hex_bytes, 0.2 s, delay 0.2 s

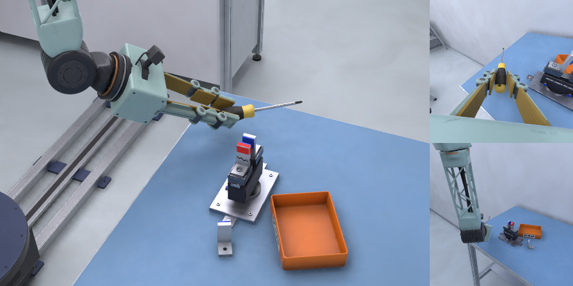R 9 807 1037, 80 53 27, 18 21 -96, 32. Camera 881, -1 65 76, 100 1 0

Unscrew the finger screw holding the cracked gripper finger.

91A8F26A19E281385FFFE
